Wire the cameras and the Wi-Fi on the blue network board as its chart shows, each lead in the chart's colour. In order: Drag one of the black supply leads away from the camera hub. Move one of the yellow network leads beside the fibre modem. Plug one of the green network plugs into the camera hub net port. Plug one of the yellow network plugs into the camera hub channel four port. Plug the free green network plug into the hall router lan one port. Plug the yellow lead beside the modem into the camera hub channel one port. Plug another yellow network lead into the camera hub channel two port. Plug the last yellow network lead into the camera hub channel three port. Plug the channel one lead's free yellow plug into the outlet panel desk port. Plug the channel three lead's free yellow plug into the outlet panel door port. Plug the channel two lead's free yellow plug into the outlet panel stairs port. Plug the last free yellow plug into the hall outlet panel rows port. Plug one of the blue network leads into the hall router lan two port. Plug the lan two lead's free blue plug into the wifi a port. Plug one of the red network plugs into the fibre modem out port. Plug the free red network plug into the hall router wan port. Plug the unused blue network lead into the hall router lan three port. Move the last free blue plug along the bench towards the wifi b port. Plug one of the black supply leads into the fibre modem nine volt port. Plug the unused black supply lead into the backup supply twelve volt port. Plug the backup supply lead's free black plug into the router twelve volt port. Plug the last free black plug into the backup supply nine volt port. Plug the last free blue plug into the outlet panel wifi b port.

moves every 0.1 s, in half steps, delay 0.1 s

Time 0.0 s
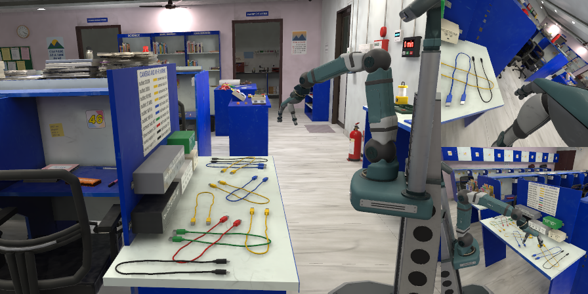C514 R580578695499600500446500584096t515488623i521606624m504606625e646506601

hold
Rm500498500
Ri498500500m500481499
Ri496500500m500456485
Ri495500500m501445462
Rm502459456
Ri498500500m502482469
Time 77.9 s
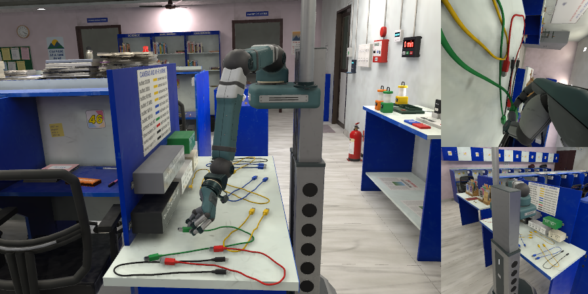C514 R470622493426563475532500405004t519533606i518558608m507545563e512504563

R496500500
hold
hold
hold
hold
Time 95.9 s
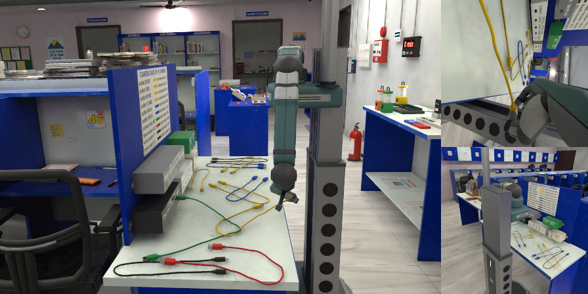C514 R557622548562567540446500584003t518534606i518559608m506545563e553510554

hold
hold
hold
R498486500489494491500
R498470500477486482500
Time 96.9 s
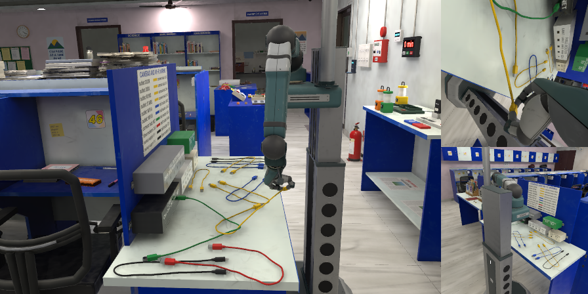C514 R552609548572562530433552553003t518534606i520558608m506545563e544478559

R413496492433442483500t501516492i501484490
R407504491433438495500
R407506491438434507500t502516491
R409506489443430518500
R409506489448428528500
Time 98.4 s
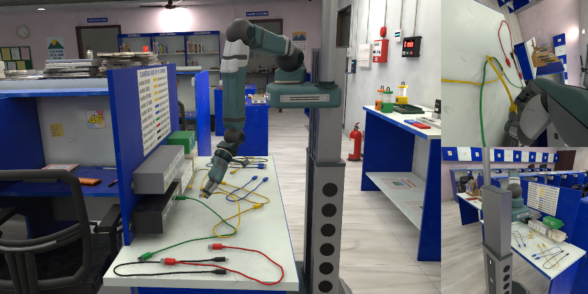C514 R479615541437578501496498400003t517534606i519558608m506545563e514486574

R466530502502490528500
R474516502501498512500
Rt503514492i503485490
R496502500t502510495i501489493m500501499
Rt502507497i502492496
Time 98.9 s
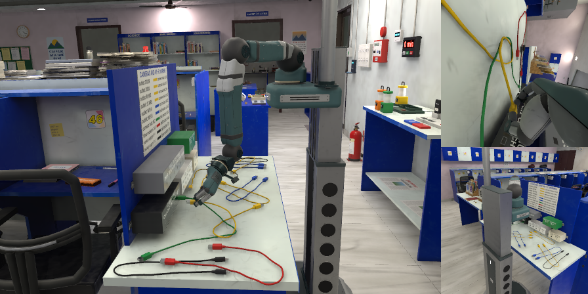C514 R471619541424565498503500400003t518534606i518558608m506545563e512494575

hold
hold
R494504504498502500500i501492495
R487506509496506500500
R477510516494508498500
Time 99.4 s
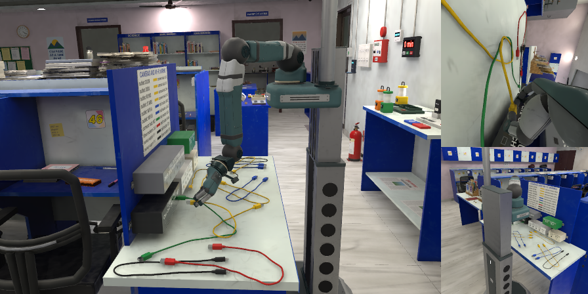C514 R471620541424565498502499400004t519533606i519558608m506546562e511495576

R471512518494510498500
R469514520494510500500
R469512518494510500500
R475510514
R481504509498504500500
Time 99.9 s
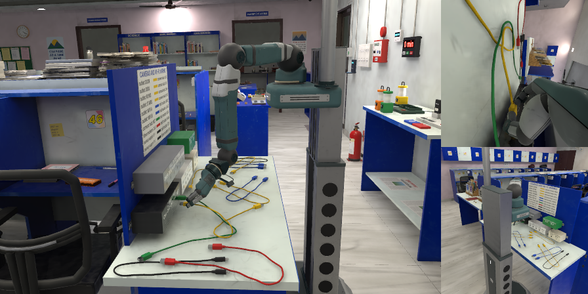C514 R463623546425566501493493400004t519533607i518558608m506546562e507500579

R484500503500504500500
R486500501
R486500501
R488498501500502500500
R490498501t499508496m500499501
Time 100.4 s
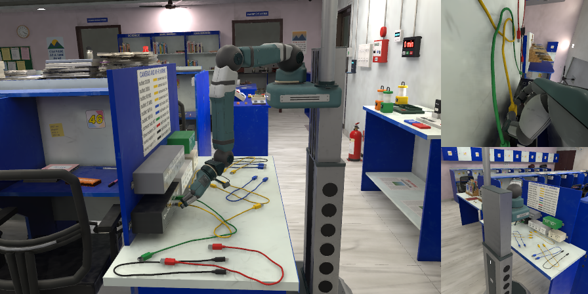C514 R460624546425566503491494401004t519533606i519559608m506546562e506500580

R490498501t499510495i502490494
R494500500t499511494i502488493
Rt500513494i502486492
Rt500514493i503484491
Rt501516492i502483490
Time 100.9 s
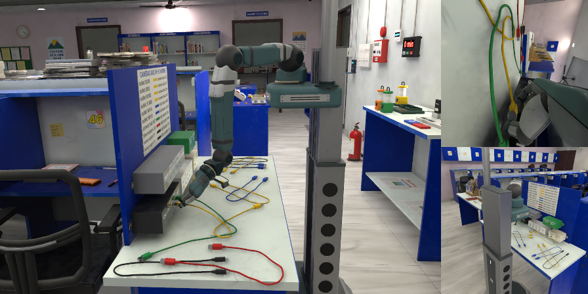C514 R459623547425566503490493401003t519533606i522558608m506545563e506500581

hold
hold
Ri503483489
hold
R496498500494504500500
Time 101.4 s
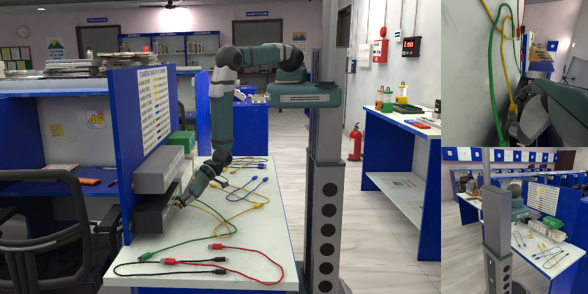C514 R459623546425566503490493401003t518534606i518559608m506545563e506500581

R494496500488506501500
R494496500488506503500
R494496500492502503500
R496498500502498500500
R496498498514494499500
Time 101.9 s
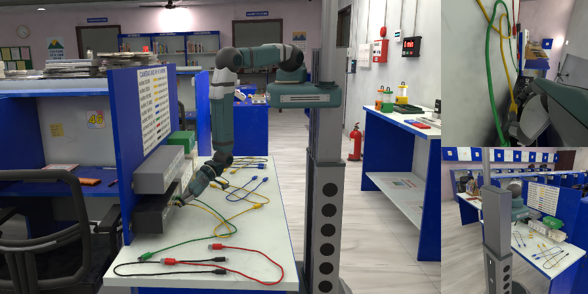C514 R459623546424565501488487402003t518534606i518559609m506545563e506501581

R496498498520492499500
R496498498518492499500
hold
R498500500500500500500
R498500500492504501500
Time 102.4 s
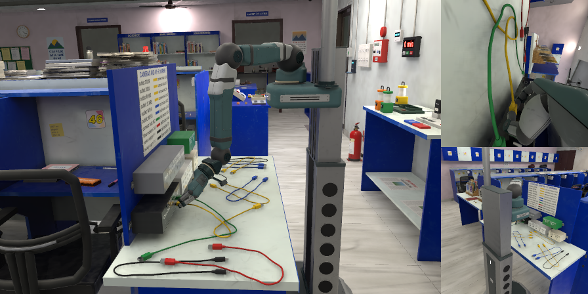C514 R458623546425566505493500400003t520533606i518559608m506545563e506498581

R498500500488506501500
R500500500
R500498500496502500500
hold
hold
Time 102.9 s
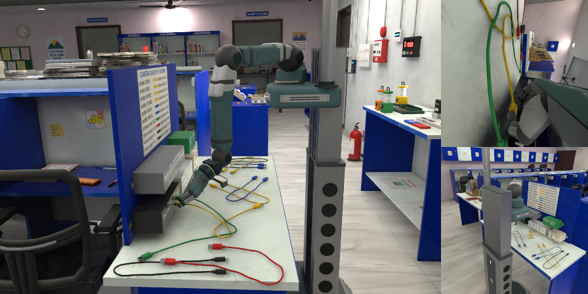C514 R458623546425566503490494401003t519533606i518559609m506545563e506499581

R498500500t501518489i504481486
R496500502t501519489
R494500502500502500500
R490500501
R486500501
R482500501500502500500
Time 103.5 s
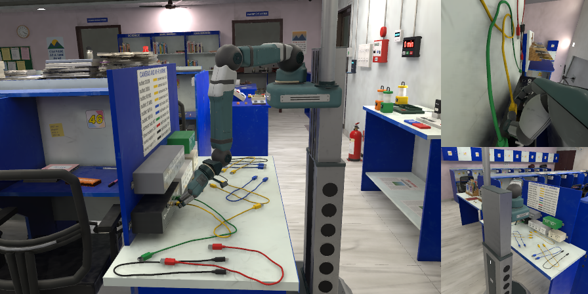C514 R458623546425566503490494401003t519533606i519559608m506545563e506499581

R482500499
R480500499498502500500
hold
hold
hold
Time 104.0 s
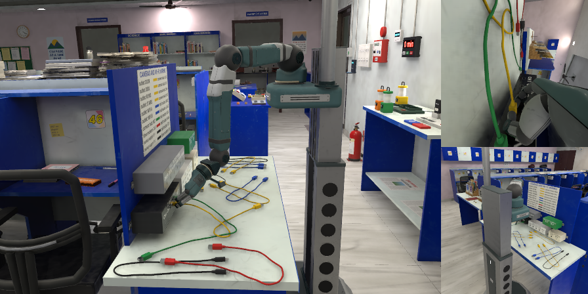C514 R456623547425566504489493401003t519533606i519559608m506545563e505500582

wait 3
R494500500
R498500500
R500500500
R502500500
R502500500500500500500
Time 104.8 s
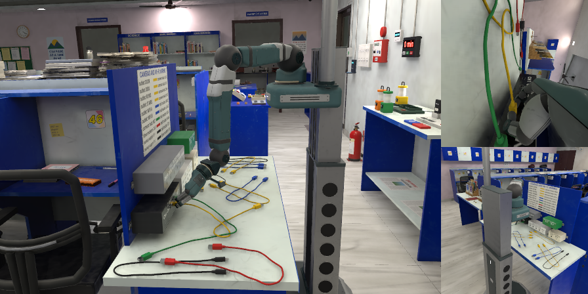C514 R456623547425566504489493401003t519533606i519559608m506545563e505500582

R504500500
Rt500516491i502484489m500501499
Rt500512494i502487493
R502500500t500514493i502486491
Rt501516491i500484490
Rt502518490i500483489
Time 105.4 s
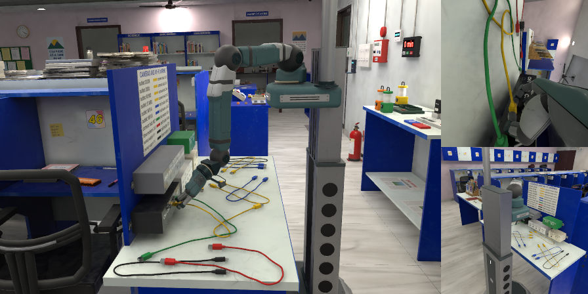C514 R456623547425566504489493401004t517533606i521558608m506546562e505500582

Rt503516491i502484489
Rt502511494i502489493
R498498502t501504498i501496498
Rt499499500i500501500
Rt499496501i499503500
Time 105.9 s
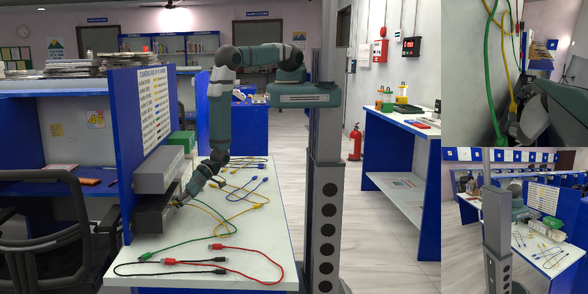C514 R456623547425566504489493401004t517533607i519559609m506546562e506500582

Rt499494501i500505500
Rt500494501i499507499m500499505
Rt501499499i499505499m500498507
Ri499502500m500500507
R502498500i499499500m500500506
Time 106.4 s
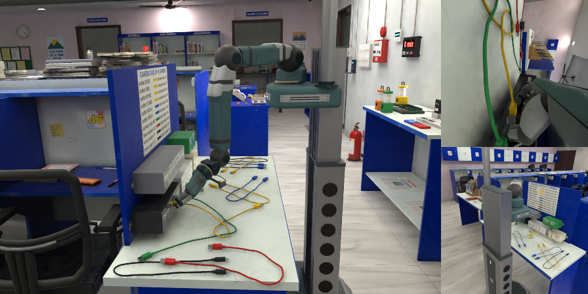C514 R456623547425566504489493401012t517528607i518566608m506544568e505500582

R506492500m500499505
R514484499500498500500m500499504
R528472498500496500500
R540464497500494500500
R546462497500492500500
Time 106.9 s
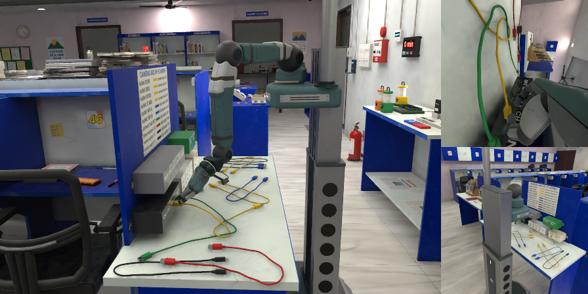C514 R461617546425566502492493401011t517529606i517565608m506544574e507494580

R548466496500492500500
R540474497500494500500
R526482498500496500500
R512492499
R504498500
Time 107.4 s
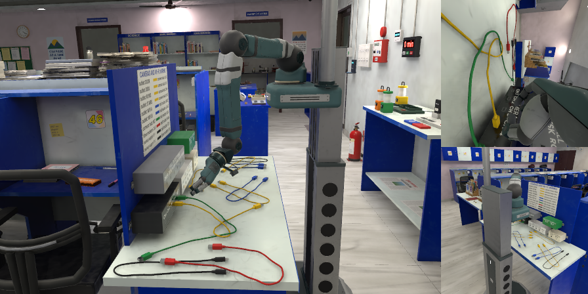C514 R470611545425566498496493400011t517529606i517565608m506544574e510488578

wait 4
R498500500
hold
hold
hold
R513496487500496500500
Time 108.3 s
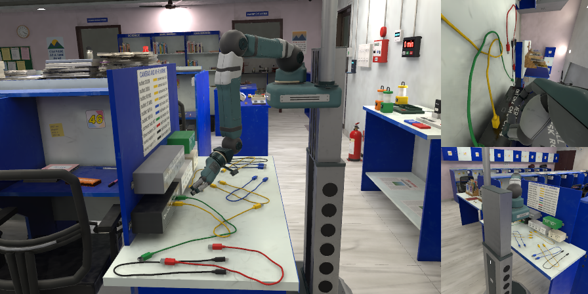C514 R470612545425566498496493400011t517529606i517565608m506544574e510488578

R528490472502492500500
R548484450502484500500
R567476429504478500500
R580472414504474500500
R589470407504472500500
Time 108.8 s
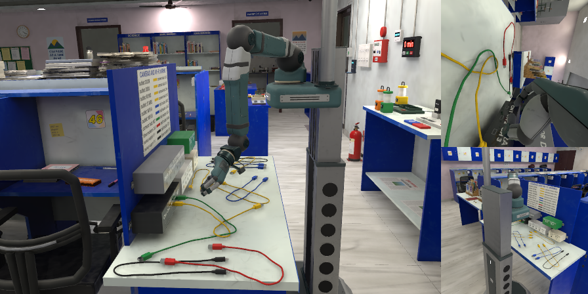C514 R483607531426566489511496401011t517529606i517565608m506544574e520482571

R593470407504472500500
R593470407504472500500
R588472409504474500500
R582472416502478500500
R564480437502484498500
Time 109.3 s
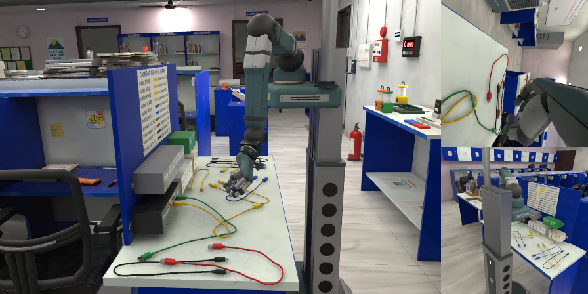C514 R503600509429566475532499405011t517529606i517565608m506544574e534476564

R543486459502490498500
R522494478500494500500
hold
hold
hold
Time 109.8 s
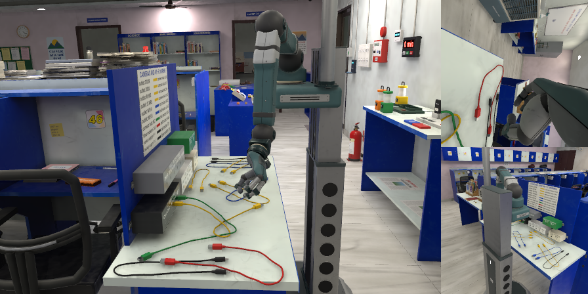C514 R510598502431567471539499408011t517529606i517565608m506544574e540474562

B501500500
B509500499
B524500496
R496500500 B540500493
B551500490
B553499490
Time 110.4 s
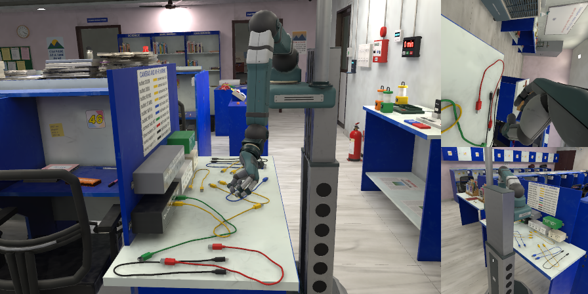C514 R498598503431567472538499407011t517529606i517565608m506544574e525474563

B549499490
B538500494
B521500498
hold
hold
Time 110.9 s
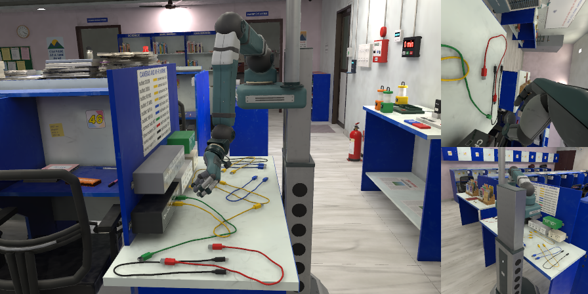C514 R475598507431567473536499407011t517529606i517565608m506544574e508474566

hold
hold
hold
hold
hold
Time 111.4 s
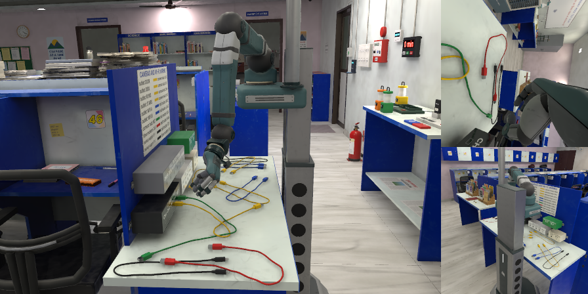C514 R476598507431567473535499406011t517529606i517565608m506544574e508474566

R500504500
R498518500e500518500
R500534500e500534500
R500548502e500548498
R500550500e500550498
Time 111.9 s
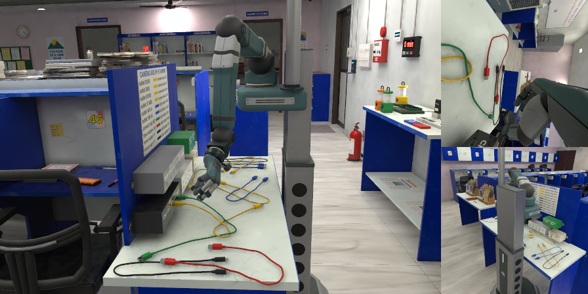C514 R476603507431567473535499406011t517529606i517565608m506544574e508480566

R500548502e500548498
R500542500e500542500
R500540500e500540500
R500540500e500540500
R500532500e502532502
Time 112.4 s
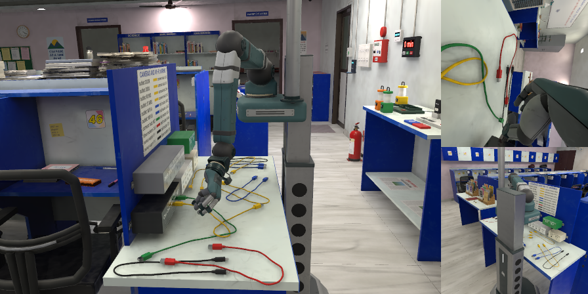C514 R476615507431567473535499406011t517529606i517565608m506544574e508492565

R500518500e502520504
hold
hold
hold
hold
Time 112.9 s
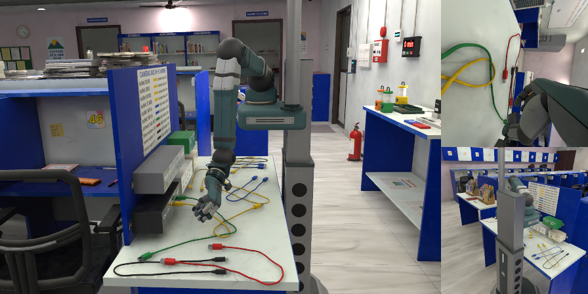C514 R476618507431567473535499406011t517529606i517565608m506544574e508494566

R489494487t500498500i500502500
R473488471502502502500t499495500i499505500
R450482447504502502500
R430482427506502501500
R416490411508504501500t500499500
